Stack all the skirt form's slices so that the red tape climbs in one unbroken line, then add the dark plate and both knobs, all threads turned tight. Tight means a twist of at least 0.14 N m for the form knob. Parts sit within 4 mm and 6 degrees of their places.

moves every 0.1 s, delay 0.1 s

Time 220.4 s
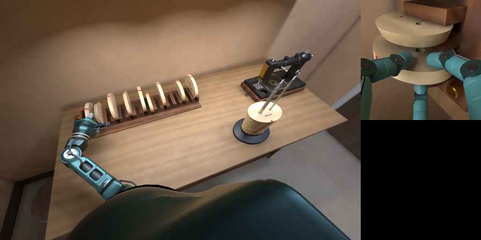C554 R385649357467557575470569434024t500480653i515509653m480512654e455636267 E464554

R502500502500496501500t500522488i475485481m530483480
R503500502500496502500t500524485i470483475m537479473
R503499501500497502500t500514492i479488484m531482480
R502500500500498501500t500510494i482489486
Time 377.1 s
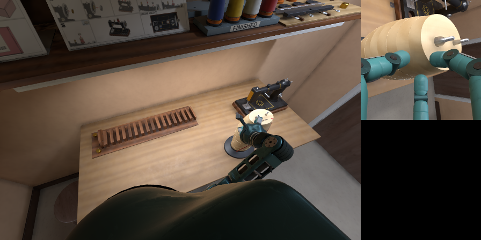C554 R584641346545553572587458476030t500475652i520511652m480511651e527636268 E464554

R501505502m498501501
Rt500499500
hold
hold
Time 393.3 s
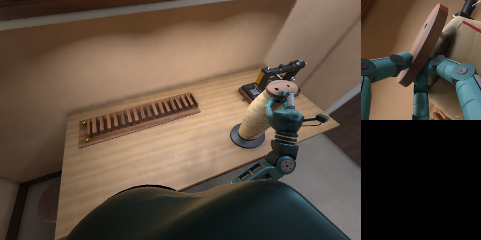C554 R592597351520498598501600502005t500480652i505503651m495503650e526637263 E464554

R500503501495500501500t500499500i504502500m496502500
R501502501494500501500t500499499i504502500m495503500
R501502501493500501500t500499499i503502500m495503501
R501501501493500502500t500494500i508504501m489506503
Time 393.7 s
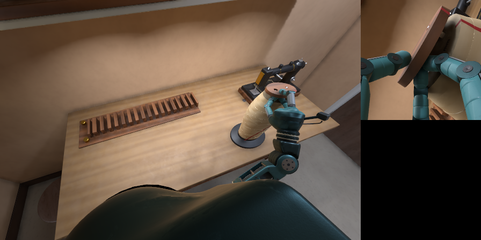C554 R592597351520505598500600495011t500478652i510505650m493504648e527637264 E464554

R500501501492500502500t500490500i513508502m481511504
R500500501490500502500i514508502m480512504
R500501501489500502500t500497500i513507502m481511503
R500502501489500503500t500502500i509505501m485509503
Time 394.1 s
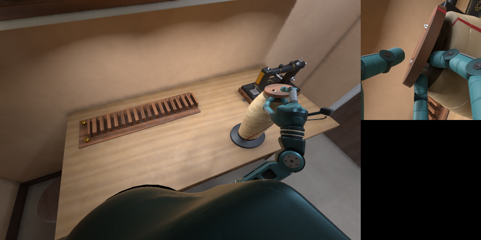C554 R592597351519518596497598482035t500468652i520512652m480511651e529636264 E464554

R500502502488500503500t500504501i507504501m487507503
R500502501487500503500t500505501i505503501
R499503496487500503500t500503500m491505503
R498503490488500503500i502501501m493504502
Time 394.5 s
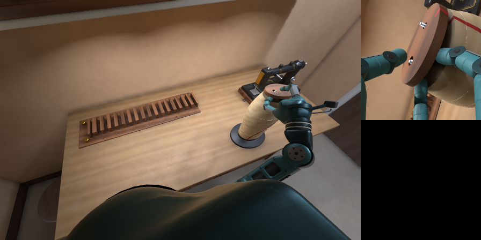C554 R592596350518534592493594467041t500473653i525515652m474515652e533633266 E464554

R497503487489500502500m494504502
R498505488490499502500i500500501
R499510493494499501500i498499500m500500501
R500514498i496498499m506496499
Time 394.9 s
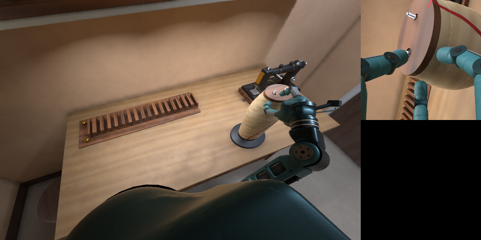C554 R591598345517548586491588453045t500474652i527515653m469518654e536631266 E464554

R500515502m508496498
R500512503m506497499
R499507502
R500504501499500501500
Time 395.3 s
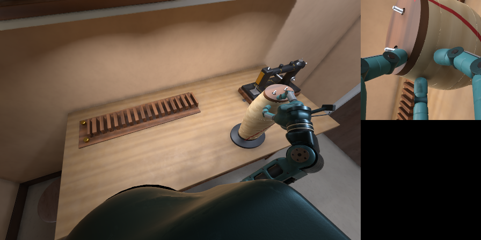C554 R591603346517548586491588453039t500472653i523513652m476514653e534633265 E464554

Rt500503500
hold
Rt500504499
R499501499t500501499i502501500m498501499
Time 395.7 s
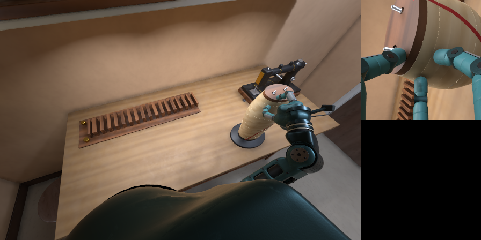C554 R591603346517548586490588453038t500471653i523513652m477513653e534633265 E464554

R496495490499500499500m498501500
R491489482499500495500
R480490484500500484500
R469496491499499475500t500499500
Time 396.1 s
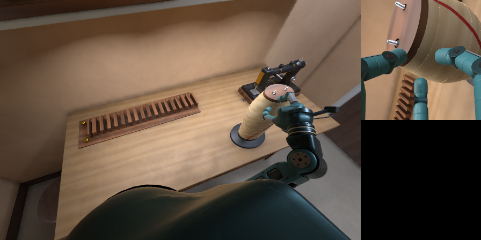C554 R588601340520548586495588452040t500472652i525514652m475514653e533634263 E464554

R461498497499499469500
R458497500500499466500
R456496502500500466500
R454495503500500466500
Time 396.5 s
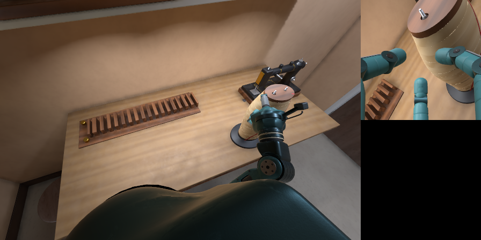C554 R573599339539535585535580452041t500471652i525514652m475514653e520641259 E464554

R452495504500500465500
R450495506499500465500
R449498509499500466500
R449501511498500466500
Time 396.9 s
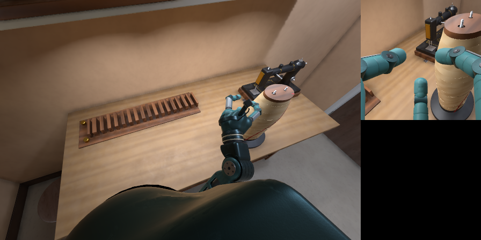C554 R552597341552512585569552450041t500471652i525514652m475514653e503646253 E464554

R449505511498500465500
R449507511498500465500
R450510511497500466500
R450512511497499466500
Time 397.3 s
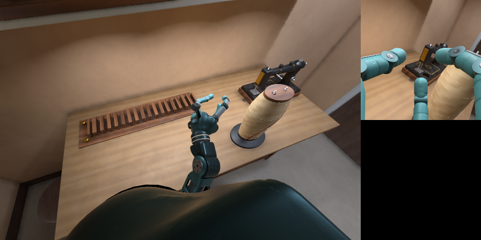C554 R530598346552487584585511449041t500471652i525514652m475514653e491648243 E464554

R451514510497498465500
R452515509498498465500
R453516507499498466500
R453516506500497466500
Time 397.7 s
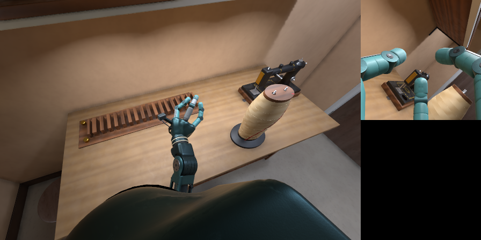C554 R509604350539466586580466450041t500471652i525514652m475514653e489647235 E464554

R453517504501497466500
R454517503502497466500
R455517502503496466500
R457517502504496466500
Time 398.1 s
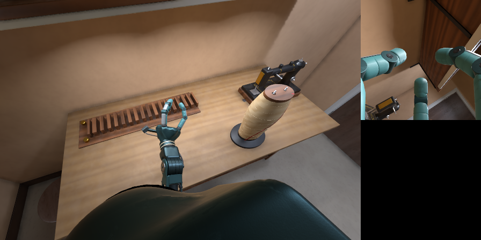C554 R489610351515450585555432451041t500471652i525514652m475514653e491647230 E464554

R458517501505496466500
R458517501506496466500
R459516501506496466500
R459516502507496466500
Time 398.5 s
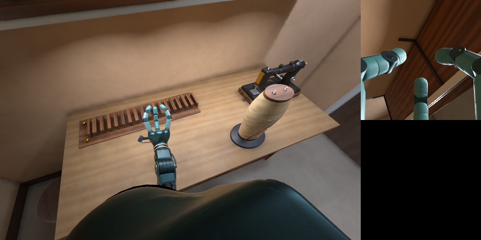C554 R470617352483444581519418447041t500471652i525514652m475514653e493647231 E464554

R460515502508496467500
R460515503508495467500
R460515503508495467500
R459516503508495467500
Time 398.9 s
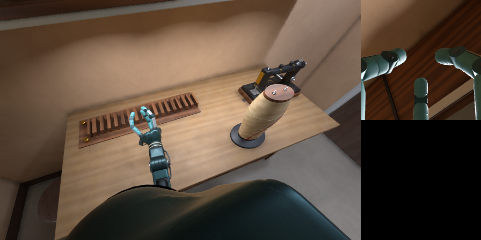C554 R452624352451451572483424437041t500471652i525514652m475514653e493647235 E464554

R459516503508495467500
R458517503508494467500
R458518503509494467500
R458519502509494467500
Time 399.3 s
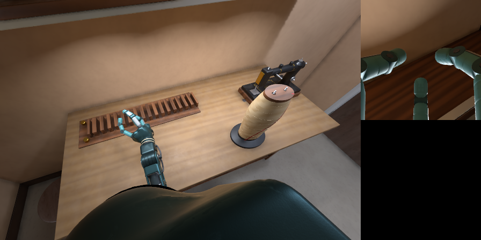C554 R433632353427472562457448426041t500471652i525514652m475514653e492647242 E464554

R458520502509494468500
R458520501509494468500
R458521500510494467500
R458522500510493467500
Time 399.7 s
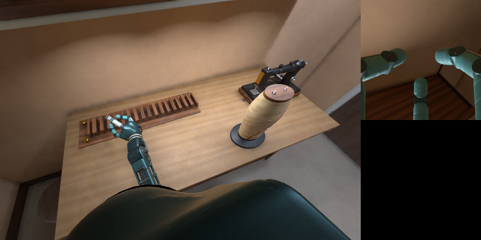C554 R415641354416503554447484417041t500471652i525514652m475514653e487647250 E464554

R459523500510493468500
R460524499510493468500
R460524498510493468500
R461524497510493468500
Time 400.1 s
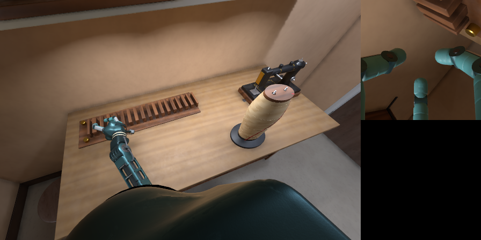C554 R397652353420535548457521412041t500471652i525514652m475514653e479645258 E464554

R462524496510492468500
R463524495510492469500
R465522494510491469500
R467520493510491469500
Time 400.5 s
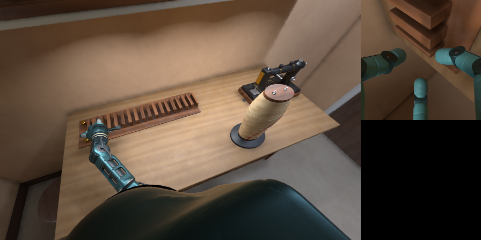C554 R382664351437562548483549414041t500471652i525514652m475514653e467641265 E464554

R469517492510490469500
R472515491510490471500
R478510492508492477500
R485506493506494484500
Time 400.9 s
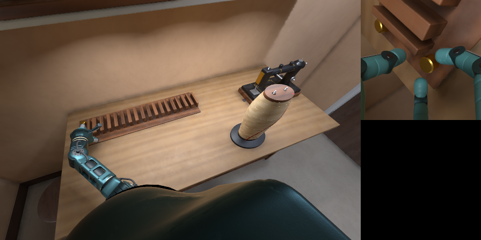C554 R370671348462577551520561423041t500471652i525514652m475514653e452634269 E464554

R493502496503496492500
hold
hold
hold
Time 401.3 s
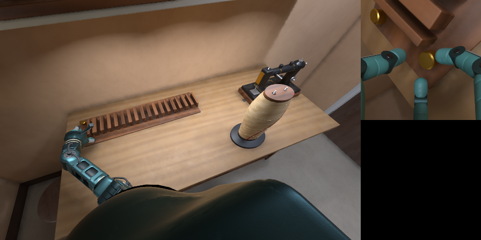C554 R367672347468579553530561427041t500471652i525514652m475514653e447631270 E464554

R497506503
R494512506
R493513508
R495511508
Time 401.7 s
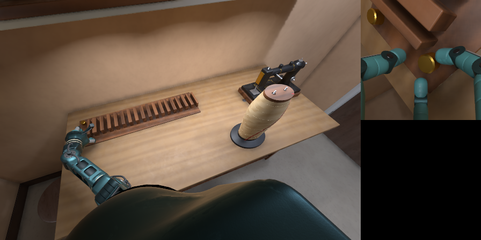C554 R366675348468579553530561427041t500471652i525514652m475514653e446629271 E464554

R497506505
hold
hold
Rt500502500i499499501m503498500
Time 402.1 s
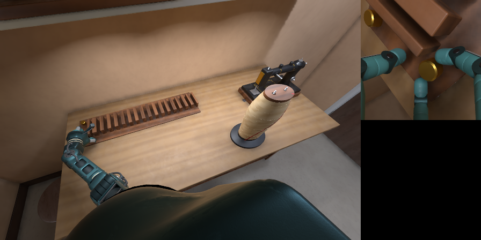C554 R365677350467579553529561427041t500471652i525514652m475514653e443626273 E464554

R500500501t500505500i497498501m505497500
hold
Rt500505500i496497500m505497500
R500501500t500504500i495497500
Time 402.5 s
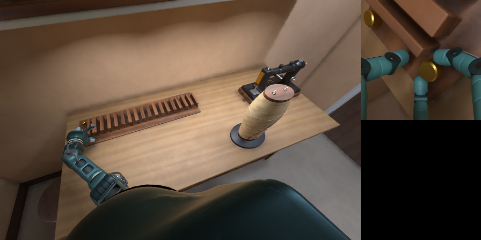C554 R365677350467579553529561427033t500475652i522513653m479512653e443626273 E464554

Rt500502499i495497498m505497498
Rt500505497i490494495m510494495
R500500500t500509495i484491491m516491491
R500499500500501499500t500509496i484491491m516491491
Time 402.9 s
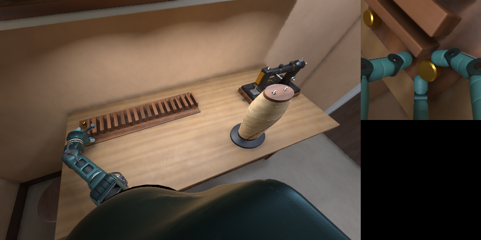C554 R365678350467579553529561427027t500480650i520512652m481511652e443626273 E464554

R500497500
R501489498500500500500i485491492
R505481496
R513472496501503500500
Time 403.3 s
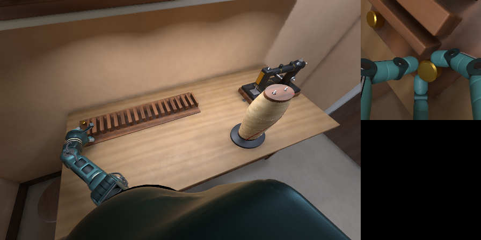C554 R365675350468579553529561426021t500488647i520511652m482510651e443626273 E464554

R524467499501507499500t500499500
R541470504502514498500
R556476510503520498500
R563478512503522498500
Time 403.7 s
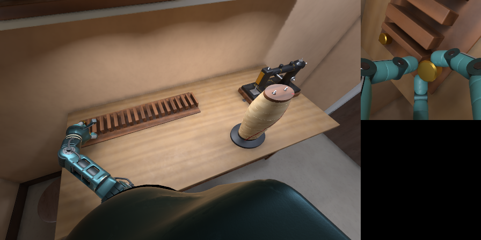C554 R379663350478578558519562424021t500487647i520511652m482510651e450632269 E464554

R564476512503522498500
R563474513503523497500
R562473514503523497500
R562472515502523498500
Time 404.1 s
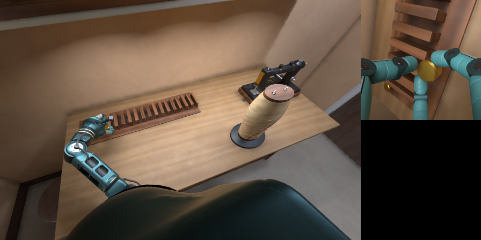C554 R406652356500576565497565424021t500487647i520511652m482510651e457637267 E464554

R562472515502523498500
R562472515502523498500
R562473515501523498500
R563474514501522498500
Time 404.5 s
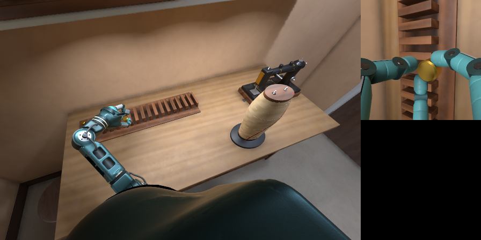C554 R433641362522574563474567430021t500487647i520511652m482510651e460636271 E464554

R564475513501522499500
R565476511501522499500
R565476509501522499500
R564476506501522499500
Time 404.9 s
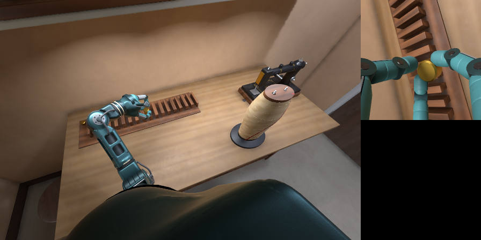C554 R461631366542574553454568442021t500487647i520511652m482510651e462634279 E464554

R564476504501521500500
R564475503502520500500
R564474502502519500500
R564472501502519499500
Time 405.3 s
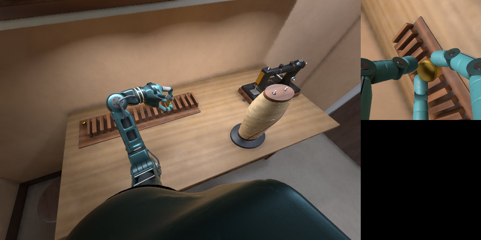C554 R488620368555573540439568460021t500487647i520511652m482510651e468630289 E464554

R563470500502518500500
R562469499502517500500
R561469499502517500500
R561469498502517500500
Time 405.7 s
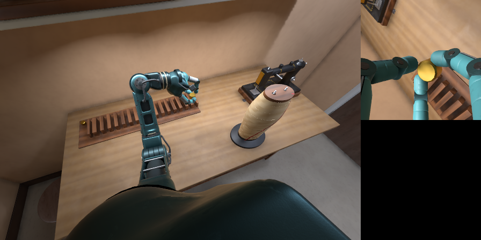C554 R516608368564572526431569479021t500487647i520511652m482510651e476624300 E464554

R562469498502516500500
R563471497501515500500
R564473497501515501500
R566477496501516502500
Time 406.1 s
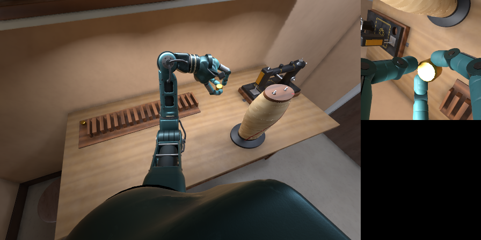C554 R543595366568573511427568497021t500487647i520511652m482510651e489614311 E464554

R567482495501516503500
R566488492501515504500
R563493490501515505500
R552497489501512504500
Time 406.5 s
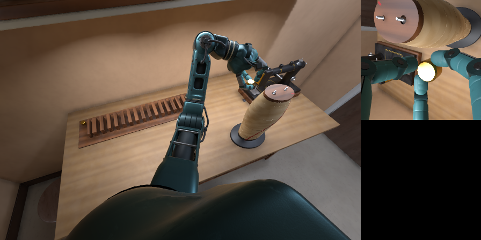C554 R571589363564576496425564515021t500487647i520511652m482510651e506600318 E464554

R537499491501509503500
R518500495
R504499498
R498499500500500500500
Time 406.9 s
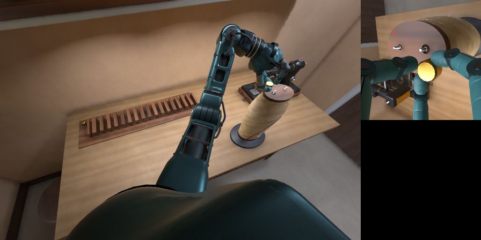C554 R584589360560579490424561524021t500487647i520511652m482510651e518591319 E464554

hold
hold
hold
R508500497498500501500
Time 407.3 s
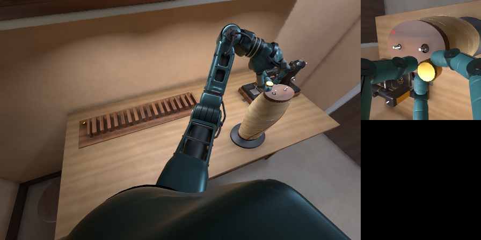C554 R584588360560579490424561524021t500487647i520511652m482510651e518591319 E464554

R516501494497500503500
R520501493496500504500
R518501494496500504500
R511501496
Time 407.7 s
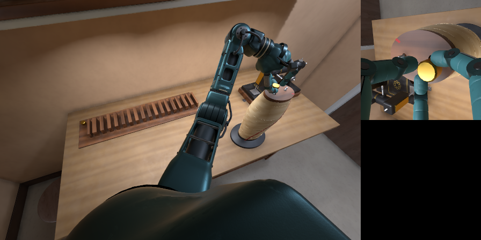C554 R590589358557581486422559521021t500487647i520511652m482510651e522589319 E464554

R503502499
R498503500
R498503500
R500504500
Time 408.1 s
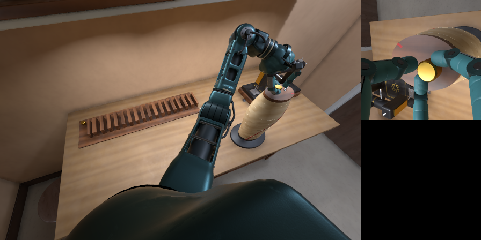C554 R592590357556582485421558521021t500487647i520511652m482510651e524588318 E464554

R501505500
R500505500
R499504500
R499502500
